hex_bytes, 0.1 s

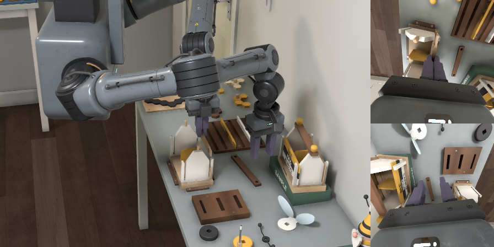R 235 993 1428, 0 100 0, -92 0 -40, 38. L 69 1035 1593, 0 100 0, 97 0 25, 6. Base. Camera 1165, 1 53 85, 100 -2 0

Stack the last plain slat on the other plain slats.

80080080080080080097F7F9801847800800800FFD800800800
